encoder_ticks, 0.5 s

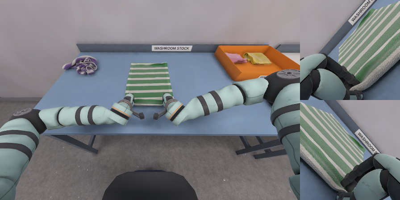R joints 94 49 -101 123 48 -96 143, 518 -83 818, 30 1 -95, 95 3 31, 10, tips 13 24 104, 18 46 106, 4 47 105. L joints 65 48 -69 124 44 -108 124, 517 100 818, 31 0 -95, -95 -2 -31, 7, tips 13 -27 105, 18 -46 106, 3 -47 107. Torso joints 171. Base. Head 0 40. Camera 191 0 1277, 60 0 -80, 0 -100 0
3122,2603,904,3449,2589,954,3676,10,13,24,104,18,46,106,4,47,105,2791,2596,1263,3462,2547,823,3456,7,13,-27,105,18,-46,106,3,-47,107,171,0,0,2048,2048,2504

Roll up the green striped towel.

3111,2596,902,3450,2566,929,3694,0,13,33,105,18,38,105,3,39,106,2780,2595,1256,3468,2510,818,3465,0,15,-55,94,16,-26,98,4,-33,101,171,0,0,2048,2047,2504
